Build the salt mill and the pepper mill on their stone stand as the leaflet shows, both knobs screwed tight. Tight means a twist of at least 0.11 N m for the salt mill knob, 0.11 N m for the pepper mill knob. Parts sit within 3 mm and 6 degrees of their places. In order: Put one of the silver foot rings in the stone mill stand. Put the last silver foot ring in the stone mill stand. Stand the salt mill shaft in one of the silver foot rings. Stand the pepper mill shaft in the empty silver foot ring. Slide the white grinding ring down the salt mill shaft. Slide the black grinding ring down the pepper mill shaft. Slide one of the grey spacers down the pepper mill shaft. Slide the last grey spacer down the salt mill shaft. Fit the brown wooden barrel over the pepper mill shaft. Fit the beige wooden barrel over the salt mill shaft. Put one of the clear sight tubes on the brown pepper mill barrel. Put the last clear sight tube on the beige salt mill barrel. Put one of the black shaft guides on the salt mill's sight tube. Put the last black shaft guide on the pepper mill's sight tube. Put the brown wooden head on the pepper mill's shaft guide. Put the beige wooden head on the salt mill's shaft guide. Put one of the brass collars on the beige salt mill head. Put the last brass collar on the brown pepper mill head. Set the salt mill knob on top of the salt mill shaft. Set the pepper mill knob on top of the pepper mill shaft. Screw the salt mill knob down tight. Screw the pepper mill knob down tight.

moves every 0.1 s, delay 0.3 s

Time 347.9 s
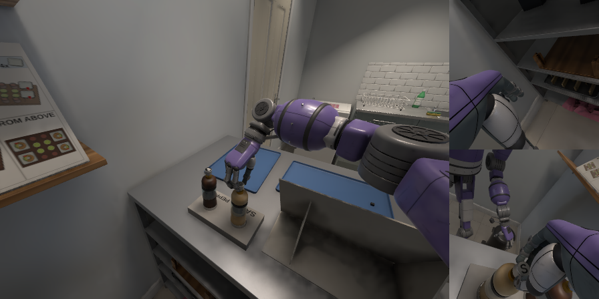C528 R514582345501600501410501456018t514531624i524564626m506564625r490540563e579534302 L446694286501600500539500408096t515512623i521394624m504394625r487393622e451612196 E494529

R499500500500547501500e524478482
R499500500501543501500t504514496r500501497e513470486
R500500499501538501500
R500500499500536501500
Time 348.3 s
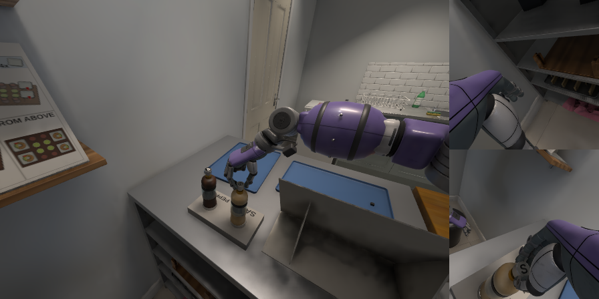C528 R514582345501600500405501530017t514531624i525563625m506564624r490540559e594527293 L446694286501600500539500408096t515512623i521394624m504394625r487393622e451612196 E494529

R499500500500537500500r500501499
R499500500500539500500
R499500500500543500500
R500500500500548500500t504514496i498491497r500501499
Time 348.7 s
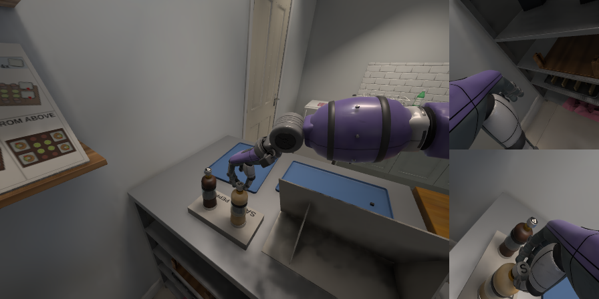C528 R514583345500600500430500571017t514531624i525563625m506563624r490541557e595519291 L446694287501600500539500408096t515512623i521394624m504394625r487393622e451612197 E494529

R500500501500554500500e462490517
R499500501500557499500
R499500501500559499500e446495519
R499500501500560499500
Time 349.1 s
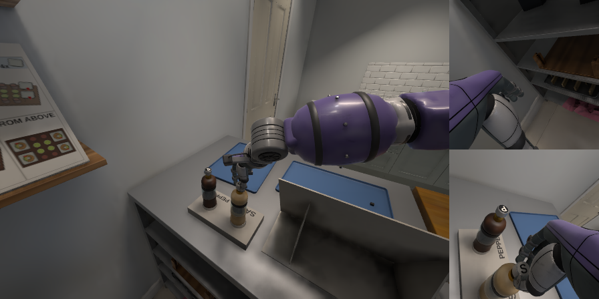C528 R514583345500600500488500599017t514531624i525563625m506563624r490543556e588514294 L446694287501600500539500408096t515512623i521394624m504394625r487393622e451612197 E494529

R500500500499560499500e448507514
R500500499499560499500
R499500499499560499500e455515508
R499500499499555499500
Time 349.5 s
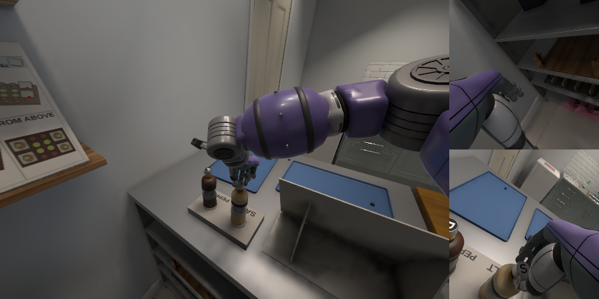C528 R514582346499600500568500573017t515531624i524563625m506563624r490543556e568512301 L446694286500600500539500408096t515512623i521394624m504394625r487393622e451612196 E494529

R500500499499540500500t505514496i498490497e473508502
R500500499500523500500
R500500499500510500500e491497499
Rt504512497i498491498m500498500
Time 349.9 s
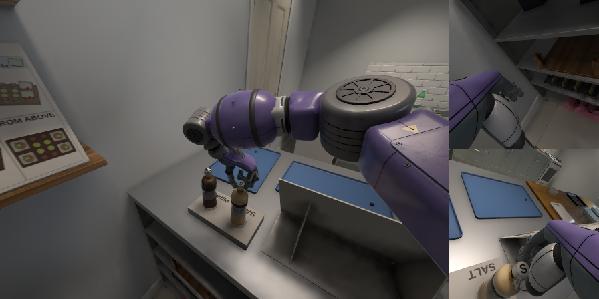C528 R514583345500600500600500495017t515531624i524563625m506563624r490543556e548519304 L446694286501600500539500408096t515512623i521394624m504394625r487393622e451612196 E494529

Rt503510498i498492498
hold
Rt502507498i499494498m500499499
Rt500502500i500499500
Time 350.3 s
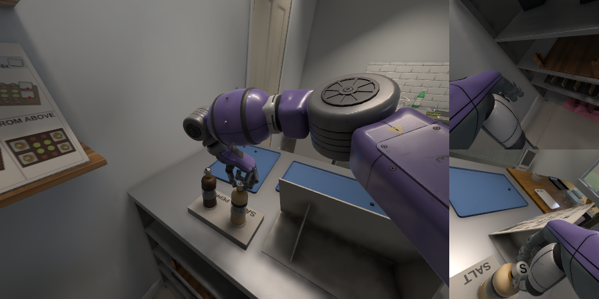C528 R514583345500600500599500486018t516530625i524564626m506563625r490543556e545518304 L446694286501600500539500408096t515512623i521394624m504394625r487393622e451612197 E494529

Rt500500499i500501500m500501500
R500500501500499500500t500499500i500502500m500502500
R500500501500497500500t500498499i500502499m500503500
R500500500500491500500t500498500i500503500m500503500
R501500500501480500500t500495500i500505500m500504500r500499502
R500500500501463500500i500504500r500499505
R500500499500448500500m500502501r500499506e532482494
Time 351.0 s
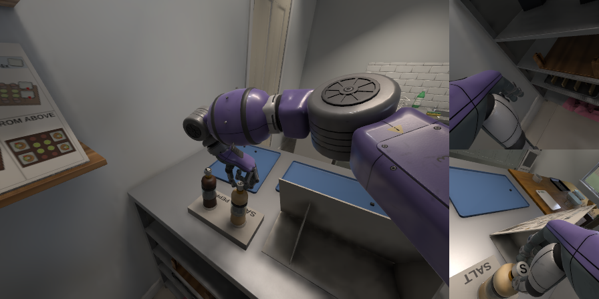C528 R514583345500600500599500488022t516528624i524566626m506565625r490543556e545518304 L446694286501600500539500408096t515512623i521394624m504394625r487393622e451612197 E494529

R500499499500442500500t499499500m500501501r500499505
R501499499500441500500i499500500r500499505e546486489
R501500500500442500500r500499504
R500500500500441500500r500499503e552499485
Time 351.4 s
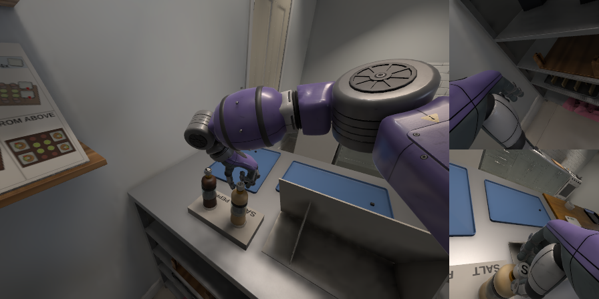C528 R514583345500600500592500538031t516524624i524570625m506569625r490542560e554513303 L446694286501600500539500408096t515512623i521394624m504394625r487393622e451612196 E494529

R500500500499442501500i500499500
R501500499499442501500e548509482
R502501500500447501500
R501500501500453501500
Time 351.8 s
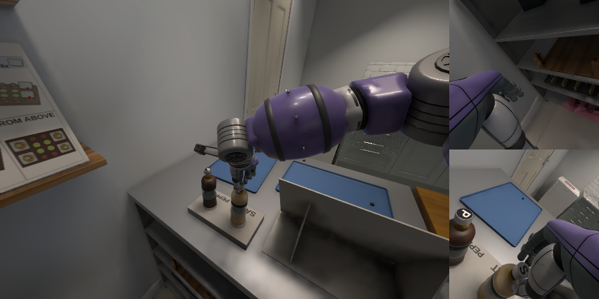C528 R514583345501600500519500598031t515524624i523570625m506569626r490540565e580510296 L446694286501600500539500408096t515512623i521394624m504394625r487393622e451612197 E494529

R500499502500458501500
R501499502500463501500
R501500502499465501500
R501501502499464501500
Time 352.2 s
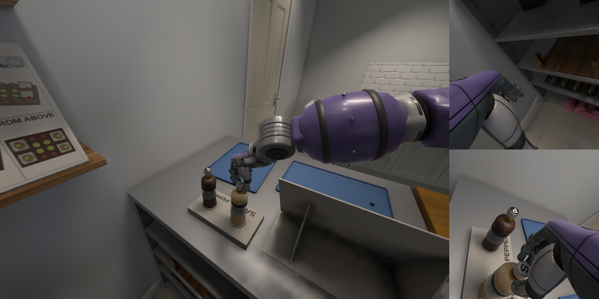C528 R514583345501600500452501588031t515524624i524570625m506569626r490540566e591513291 L446694286501600500539500408096t515512623i521394624m504394625r487393622e451612196 E494529

R501501501500462501500
R500501501500458500500
R500500501500454500500
R500500501500450500500e468518520
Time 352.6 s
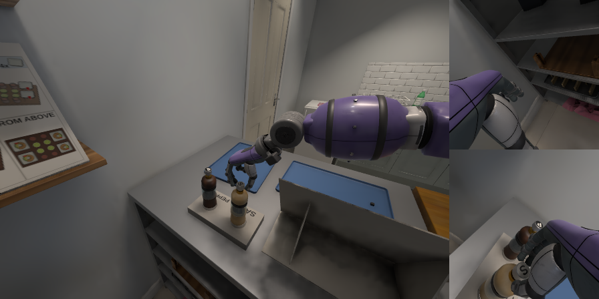C528 R515582345500600500410500544031t515524624i524569625m506569626r490540566e595524292 L446694286501600500539500408096t515512623i521394624m504394625r487393622e451612196 E494529

R500501500500446500500
R499501500500445500500
R499501500500444499500e437503521
R499500500500445498500
